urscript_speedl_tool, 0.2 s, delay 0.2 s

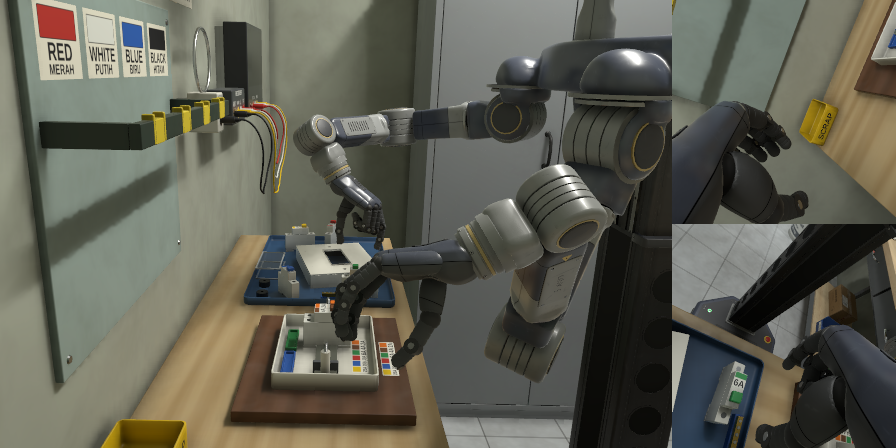R 55 345 1131, -8 99 -8, 97 6 -23, 42, tips 15 8 125, 15 86 126, 6 43 74, -10 40 66, -22 39 60. L 49 286 558, -42 86 -27, 84 26 -47, 46, tips 15 -16 124, 21 -77 125, 4 -78 125, -12 -78 122, -27 -80 109. Base. Camera 483, 1 26 96, 100 -2 0

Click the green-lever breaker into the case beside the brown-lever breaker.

speedl(in_tool([0.020, 0.004, 0.045, -0.06, 0.04, -0.22]), a=5) # right
rq_move(143) # right
set_thumb([0.000, 0.000, 0.000]) # right
set_index([0.000, 0.000, 0.000]) # right
set_middle([0.000, 0.000, 0.000]) # right
set_ring([0.000, 0.000, 0.000]) # right
set_little([0.000, 0.000, 0.000]) # right
speedl(in_tool([-0.001, 0.001, 0.001, 0.00, 0.00, 0.00]), a=5) # left
rq_move(132) # left
set_thumb([0.000, 0.000, 0.000]) # left
set_index([0.000, 0.000, 0.000]) # left
set_middle([0.000, 0.000, 0.000]) # left
set_ring([0.000, 0.000, 0.000]) # left
set_little([0.000, 0.000, 0.000]) # left
set_base([0.000, 0.000, 0.00])
